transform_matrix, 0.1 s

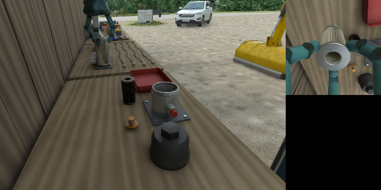R 616 325 256, 0 0 -100, -97 -25 0, 49, tips 0 -33 152, 28 16 153, -27 16 152. Base. Camera 13 728 364, 60 -65 -47, -74 -67 -3
matrix: 0.252 -0.968 0.004 0.616 -0.968 -0.252 0.000 0.325 0.001 -0.004 -1.000 0.256; gripper: 0.049; thumb: 0.000 -0.033 0.152; index: 0.028 0.016 0.153; middle: -0.027 0.016 0.152
base: 0.000 0.000 0.000

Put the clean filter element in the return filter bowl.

matrix: 0.251 -0.968 0.002 0.568 -0.968 -0.251 -0.001 0.315 0.001 -0.001 -1.000 0.252; gripper: 0.034; thumb: 0.000 -0.023 0.149; index: 0.008 0.009 0.146; middle: -0.007 0.010 0.145
